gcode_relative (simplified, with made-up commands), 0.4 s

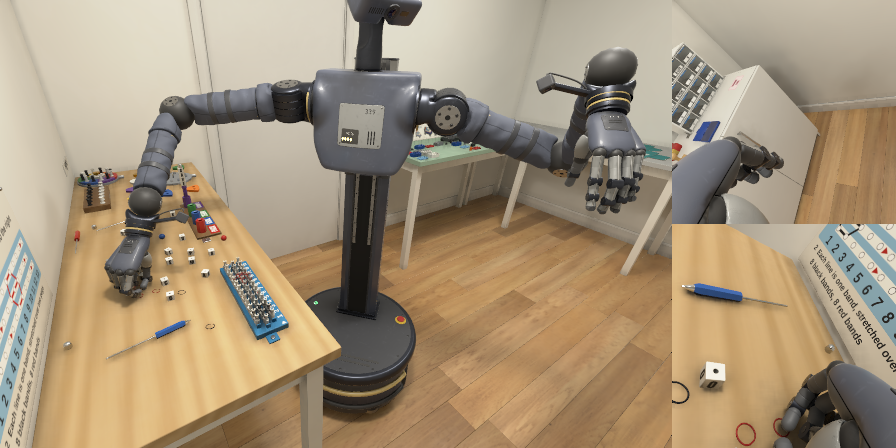R 544 -436 2, 6 1 -100, 99 16 6, 0, tips 17 36 107, 18 58 108, 6 43 74, -10 40 66, -22 40 59. L 390 459 320, 0 0 -100, -100 0 0, 96, tips 15 12 123, 21 -106 124, 4 -106 125, -13 -107 122, -28 -104 102. Base. Camera 1032 163 530, -86 -21 -47, -25 97 3

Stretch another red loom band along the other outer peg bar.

T1 G91 G1 X0.6 Y0.1 Z-7.0 A0.0 B0.0 C0.0 S0.5
